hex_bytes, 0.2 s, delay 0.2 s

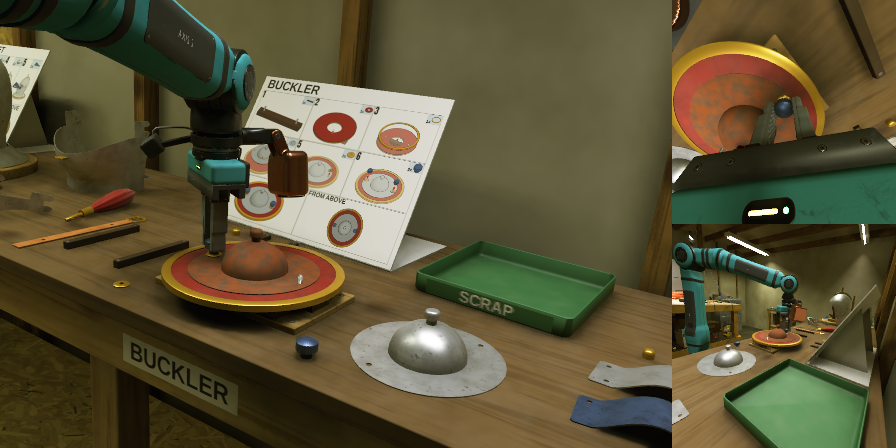R -153 284 853, 0 100 -1, -49 0 87, 23. Camera 342, 2 28 96, 100 -7 0

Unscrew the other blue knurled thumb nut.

8008008008017F82BAFFF
